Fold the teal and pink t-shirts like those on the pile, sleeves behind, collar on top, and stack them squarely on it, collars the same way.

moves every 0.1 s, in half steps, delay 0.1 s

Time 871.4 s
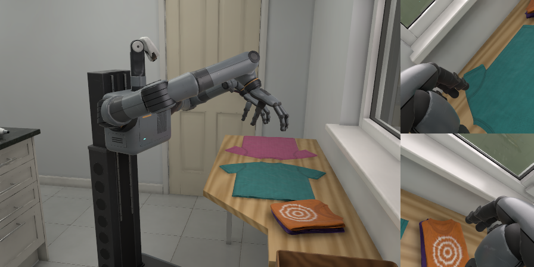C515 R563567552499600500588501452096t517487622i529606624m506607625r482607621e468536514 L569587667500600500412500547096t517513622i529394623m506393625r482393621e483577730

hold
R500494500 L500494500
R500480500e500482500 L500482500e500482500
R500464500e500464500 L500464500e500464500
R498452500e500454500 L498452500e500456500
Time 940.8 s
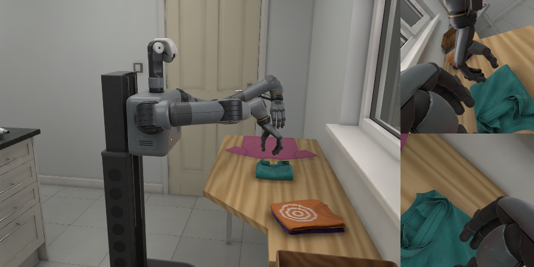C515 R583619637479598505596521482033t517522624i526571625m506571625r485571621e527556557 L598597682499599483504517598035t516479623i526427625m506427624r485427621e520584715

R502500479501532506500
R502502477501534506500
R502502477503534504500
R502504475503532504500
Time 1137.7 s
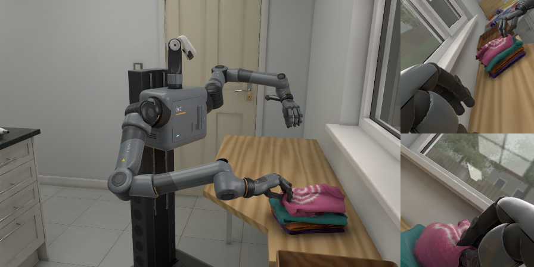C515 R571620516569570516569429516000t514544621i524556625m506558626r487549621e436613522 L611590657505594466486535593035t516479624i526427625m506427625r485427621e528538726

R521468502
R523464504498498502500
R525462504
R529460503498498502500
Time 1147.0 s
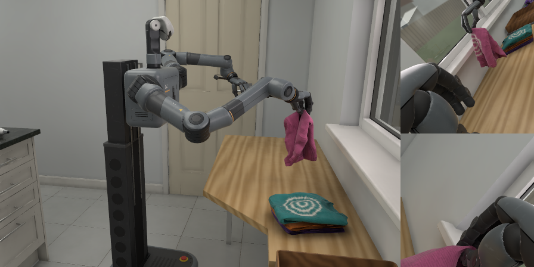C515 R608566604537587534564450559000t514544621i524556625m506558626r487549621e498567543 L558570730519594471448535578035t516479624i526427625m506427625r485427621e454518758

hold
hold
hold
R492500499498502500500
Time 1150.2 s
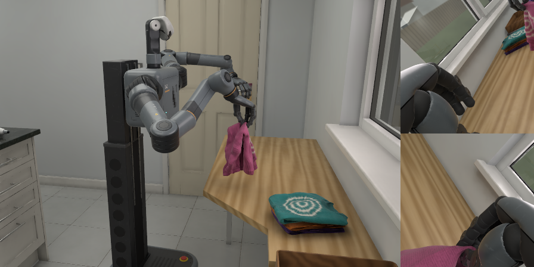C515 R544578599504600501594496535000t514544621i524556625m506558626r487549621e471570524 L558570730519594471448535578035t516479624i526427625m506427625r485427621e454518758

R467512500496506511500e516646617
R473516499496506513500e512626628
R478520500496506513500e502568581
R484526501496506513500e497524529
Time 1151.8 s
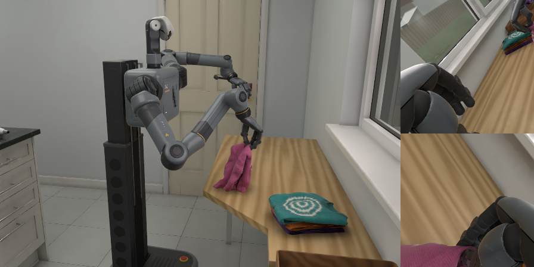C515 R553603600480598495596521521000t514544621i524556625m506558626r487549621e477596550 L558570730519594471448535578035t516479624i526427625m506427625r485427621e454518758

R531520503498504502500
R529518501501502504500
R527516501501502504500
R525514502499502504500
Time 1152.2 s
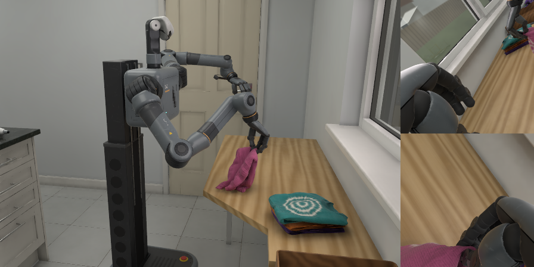C515 R559607600476597496595524518000t514544621i524556625m506558626r487549621e481595552 L558570730519594471448535578035t516479624i526427625m506427625r485427621e454518758

R523514502498502502500
R520514501500502502500
R518512501500502502500
R514510502498502502500
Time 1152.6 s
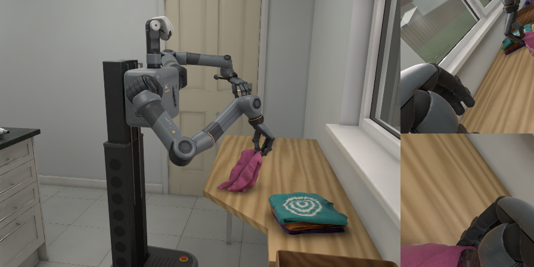C515 R564610601474596495595527517000t514545621i524556625m506558626r487549621e484594554 L558570730519594471448535578035t516479624i526427625m506427625r485427621e454518758

R508506501
hold
hold
hold
hold
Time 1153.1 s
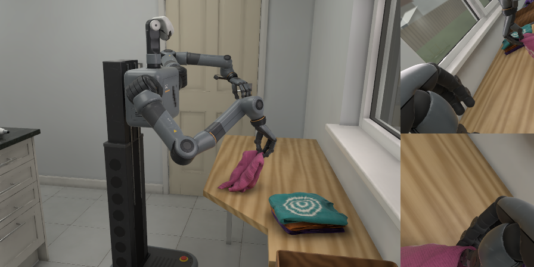C515 R565611601473596495595528516000t514545621i524556625m506558626r487549621e485593555 L558570730519594471448535578035t516479624i526427625m506427625r485427621e454518758

hold
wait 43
R504504499500502502500
R508508499
R508508501
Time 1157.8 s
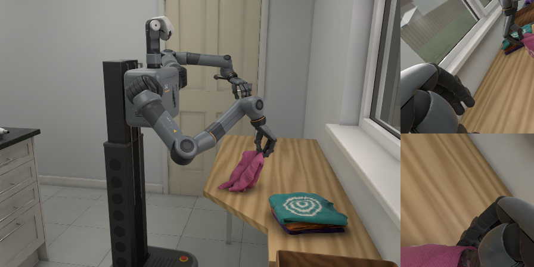C515 R566611601472596495595528515000t514545621i524556625m506558626r487549621e486593555 L558570730519594471448535578035t516479624i526427625m506427625r485427621e454518758

R508508501
R506508501
R506508501500500502500
R508508501
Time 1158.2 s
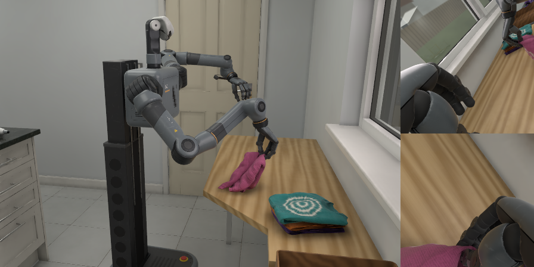C515 R567613601472596495595528515000t514545621i524556625m506558626r487549621e486593556 L558570730519594471448535578035t516479624i526427625m506427625r485427621e454518758

R508508501500502502500
R506508501
R508508499
R508508499
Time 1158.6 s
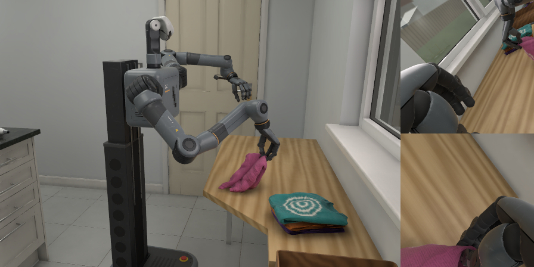C515 R569615601470595496594530514000t514545621i524556625m506558626r487549621e487592557 L558570730519594471448535578035t516479624i526427625m506427625r485427621e454518758

R508508501
R508508501500502502500
R506508501
R506508501
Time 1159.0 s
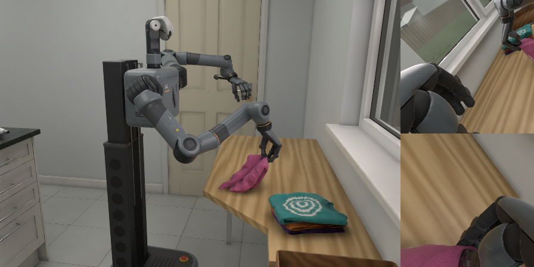C515 R571617601470595496594530514000t514545621i524556625m506558626r487549621e488592557 L558570730519594471448535578035t516479624i526427625m506427625r485427621e454518758

R508508499
R508508499500500502500
R506508501
R506508501498502502500
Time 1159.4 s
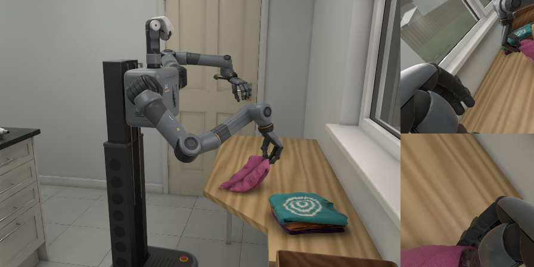C515 R573619601469595496594531514000t514545621i524556625m506558626r487549621e489591558 L558570730519594471448535578035t516479624i526427625m506427625r485427621e454518758

R508508501
R508508501
R508508501
R508508499500500502500
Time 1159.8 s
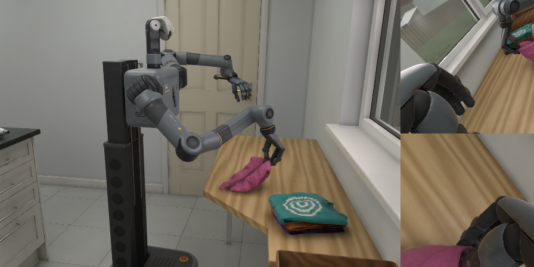C515 R574621601468595496594533513000t514545621i524556625m506558626r487549621e490591559 L558570730519594471448535578035t516479624i526427625m506427625r485427621e454518758

R506508499500502502500
R506508501
R508510501
R508510501500500502500
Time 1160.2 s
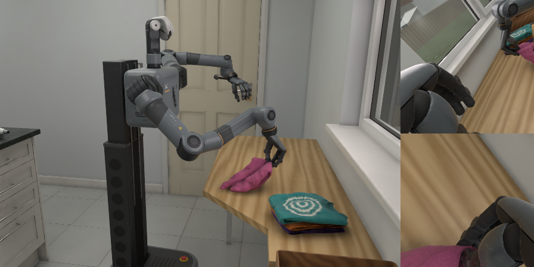C515 R576623601467594496593533512000t514545621i524556625m506558626r487549621e491591560 L558570730519594471448535578035t516479624i526427625m506427625r485427621e454518758

R506508501
R506508501
R506508501498502502500
R508508499
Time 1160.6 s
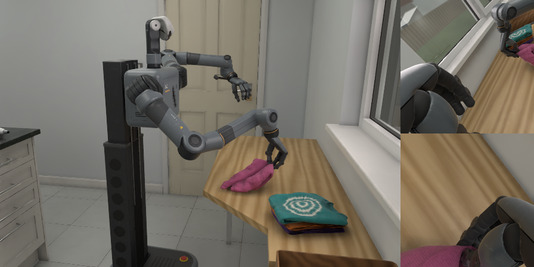C515 R577625602466594496593534512000t514545621i524556625m506558626r487549621e492590561 L558570730519594471448535578035t516479624i526427625m506427625r485427621e454518758

R508508499
R506508499500500502500
R506508501
R508508501
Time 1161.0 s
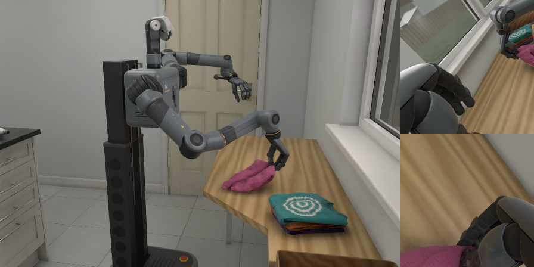C515 R579627602464593496593536511000t514545621i524556625m506558626r487549621e494589563 L558570730519594471448535578035t516479624i526427625m506427625r485427621e454518758

R508508501500502502500
R506508501
R506510501
R506510501
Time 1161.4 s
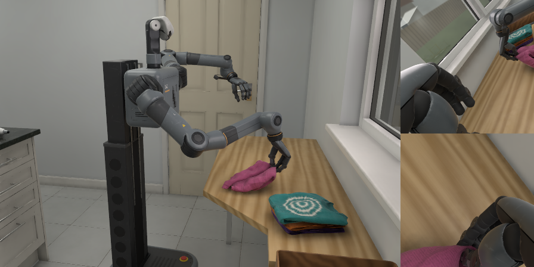C515 R581628602463593497592537510000t514545621i524556625m506558626r487549621e495588564 L558570730519594471448535578035t516479624i526427625m506427625r485427621e454518758

R508508499498500502500
R508508499
R508508501500502502500
R506508501
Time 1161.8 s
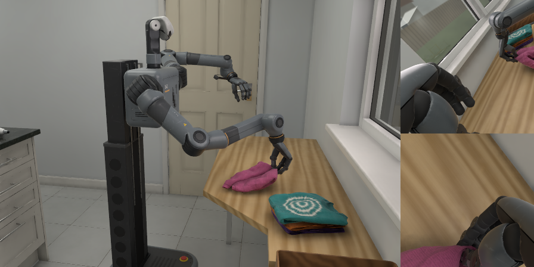C515 R582631602462592496592538510000t514545621i524556625m506558626r487549621e496587565 L558570730519594471448535578035t516479624i526427625m506427625r485427621e454518758

R506508501
R506508501500500502500
R508508501
R508508501498502500500
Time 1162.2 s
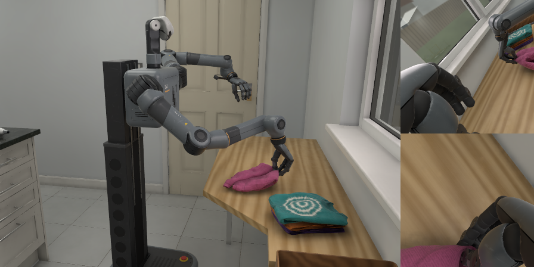C515 R584632602461592497591540510000t514545621i524556625m506558626r487549621e498587567 L558570730519594471448535578035t516479624i526427625m506427625r485427621e454518758

R508508499498502500500
R508508499
R506508501500500502500
R506508501
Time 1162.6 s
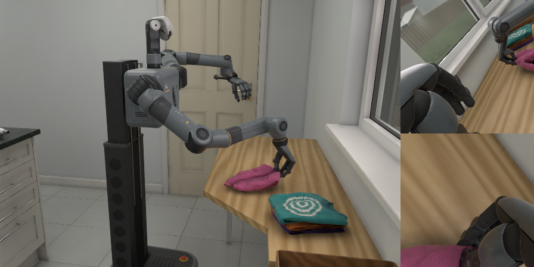C515 R585634602460592496591540508000t514545621i524556625m506558626r487549621e499586568 L558570730519594471448535578035t516479624i526427625m506427625r485427621e454518758

R508508501
R508508501500502500500
R508508501
R508508501
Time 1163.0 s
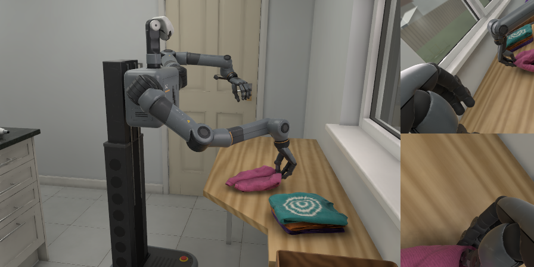C515 R587636602459591497591541508000t514545621i524556625m506558626r487549621e500584570 L558570730519594471448535578035t516479624i526427625m506427625r485427621e454518758

R508508501
R508508501500500502500
R508508501
R508508501500502500500
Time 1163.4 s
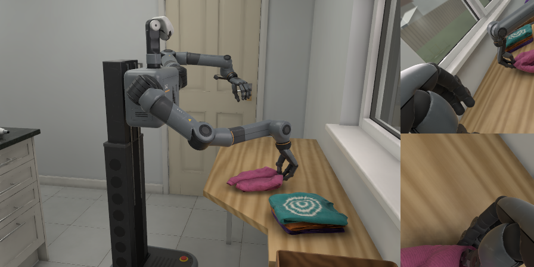C515 R589638602458591497591542508000t514545621i524556625m506558626r487549621e502583572 L558570730519594471448535578035t516479624i526427625m506427625r485427621e454518758

R508508501
R508506501
R508506501
R508508499
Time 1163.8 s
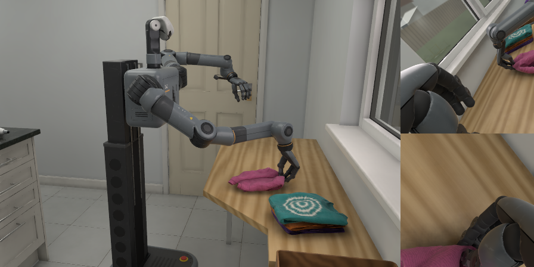C515 R591640603458591497591542507000t514545621i524556625m506558626r487549621e503582574 L558570730519594471448535578035t516479624i526427625m506427625r485427621e454518758

R506506499
R502504500
hold
hold
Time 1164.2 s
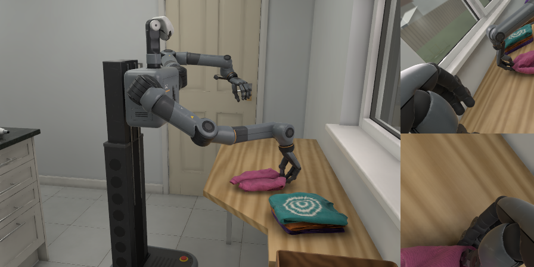C515 R592641603458591497591542507000t514545621i524556625m506558626r487549621e504581576 L558570730519594471448535578035t516479624i526427625m506427625r485427621e454518758

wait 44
Rt508530484i498477489
Rt506518492i499485493m500490495r500503500
Rt504500501i500497498m500497498r499508500
Rt503490503i500503500m500500499r499511500
Rt504489503i500503499m500500498r499508500
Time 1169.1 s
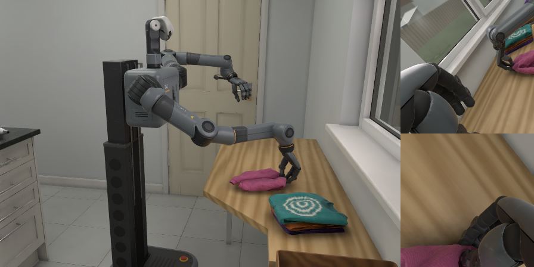C515 R592641603458591497591542507000t514543621i524557625m506559626r487554621e504581576 L558570730519594471448535578035t516479624i526427625m506427625r485427621e454518758

Rt503490502
Rm500501499
Rt500499500
Rt499497499i500504500m500504500r500504500
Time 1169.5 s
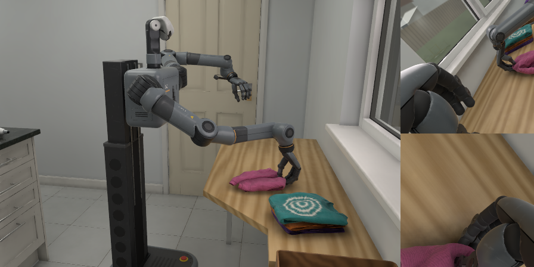C515 R592641603458591497591542507010t518532624i525559624m506559624r486560621e504581576 L558570730519594471448535578035t516479624i526427625m506427625r485427621e454518758

Rt499498500
hold
hold
Rt500496500i500504500m500505500r500504500
hold
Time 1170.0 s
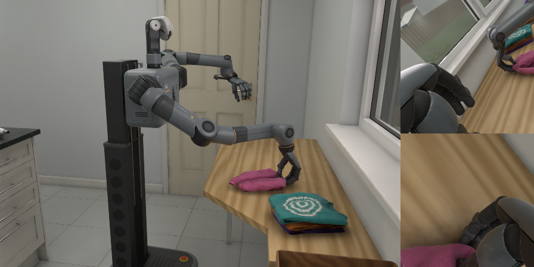C515 R592641603458591497591542507016t517530624i525563624m506563624r486563621e504581576 L558570730519594471448535578035t516479624i526427625m506427625r485427621e454518758

hold
hold
R502496500t500498500i500502500m500501500r500502500
R504490501
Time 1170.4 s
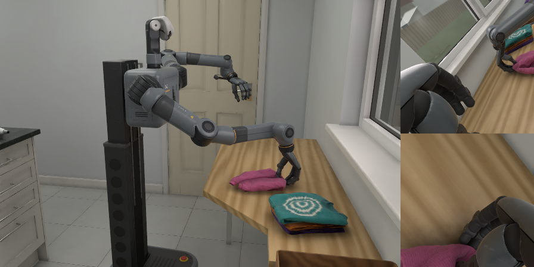C515 R592641603458591497591542507024t517527624i525567624m506567624r486567621e504581576 L558570730519594471448535578035t516479624i526427625m506427625r485427621e454518758

R507484503500498498500t500497500i500503500m500503500r500503500
R509478503499498496500
R508474499499498496500t500498500i500502500r500502500
R506472497499496494500
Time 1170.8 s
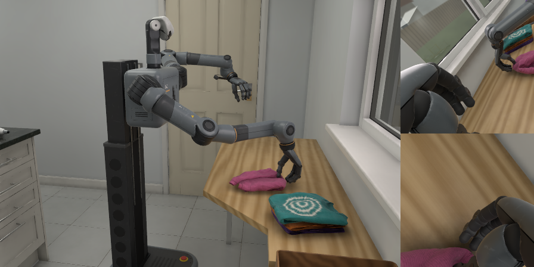C515 R593638603460591497591540508029t517524624i526569624m506570624r485570621e505580576 L558570730519594471448535578035t516479624i526427625m506427625r485427621e454518758

R504472497501494494500t500498500i500501500m500501500r500501500
R501470496501494494500
R501468494501492492500i500501500r500501500
R501468492501490492500
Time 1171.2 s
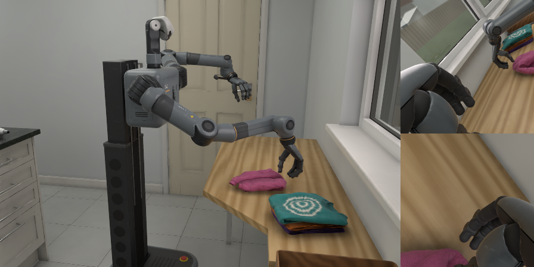C515 R594632603464593496593536511031t517523624i526570624m506571624r485571621e504580573 L558570730519594471448535578035t516479624i526427625m506427625r485427621e454518758

R500468488501490492500m500501500
R500468486501490492500
R499472484503490493500
R497474484503488493500i500501500
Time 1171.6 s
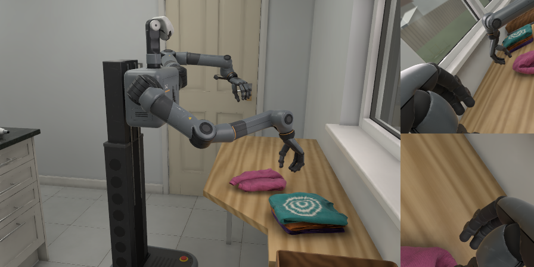C515 R595625600471595494594530518033t517522624i526571624m506572624r485572621e502581568 L558570730519594471448535578035t516479624i526427625m506427625r485427621e454518758

R497476484503488491500
R495480485501488494500
R495484485501490494500
R498486486501492496500
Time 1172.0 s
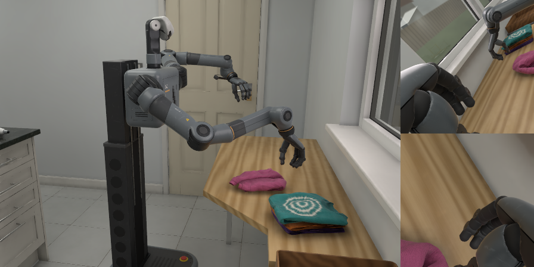C515 R595620597477597493593524527033t517522624i526572624m506572624r485572621e500581563 L558570730519594471448535578035t516479624i526427625m506427625r485427621e454518758

R498490490502494498500
R499494496502496498500
hold
hold
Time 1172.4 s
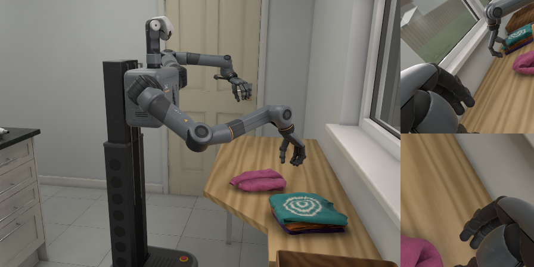C515 R594617595480598493592521532033t517522624i526572624m506572624r485572621e499582561 L558570730519594471448535578035t516479624i526427625m506427625r485427621e454518758

R489498498
R479496496500500498500
R471494495501498496500e477514475
R467492496
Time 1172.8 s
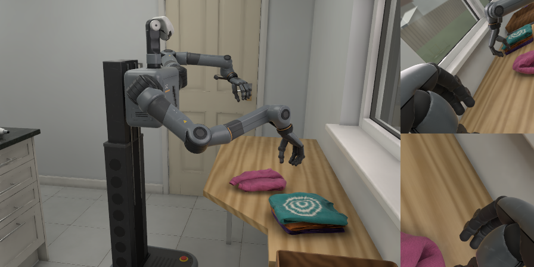C515 R592617594481598493592520532033t517522624i526572624m506572624r485572621e497583559 L558570730519594471448535578035t516479624i526427625m506427625r485427621e454518758

R465492496501498496500
R461494497503498495500
R456494493503498495500
R452494494503498493500
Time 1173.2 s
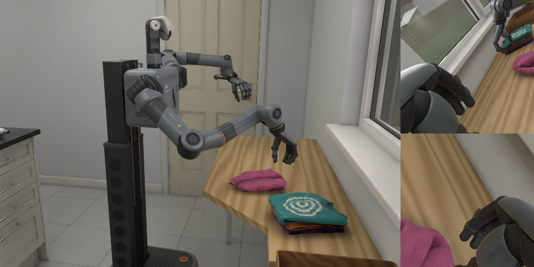C515 R585615593485599494593516534033t517522624i526572624m506572624r485572621e490587554 L558570730519594471448535578035t516479624i526427625m506427625r485427621e454518758

R450494492503498493500
R448496493501498494500i500499500m500499500
R444496495503498493500
R442498496503498493500
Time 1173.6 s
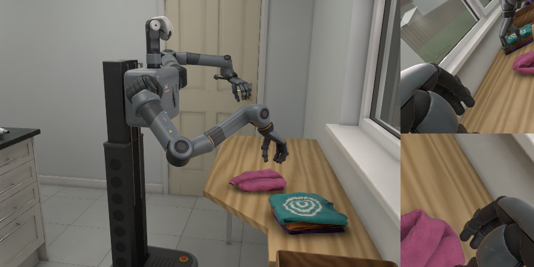C515 R574614592490599496593511536033t517522624i526572624m506572624r485572621e480593548 L558570730519594471448535578035t516479624i526427625m506427625r485427621e454518758

R442498496503496493500
R442500496503496493500r500499500
R442502494505498493500
R442502496505498491500
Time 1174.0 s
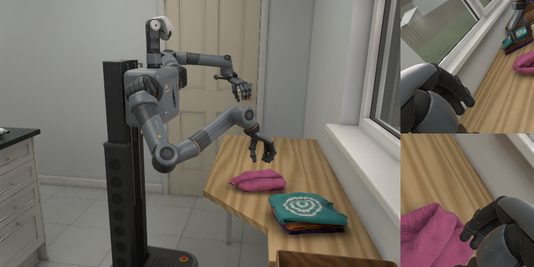C515 R561614591496600498592504538032t517522624i526571624m506571624r485572621e467597544 L558570730519594471448535578035t516479624i526427625m506427625r485427621e454518758

R442506496503498491500
R443508498503498491500t500501500i500499500
R445510497503498493500t501504499m500499500
R449512497505498493500t500501500
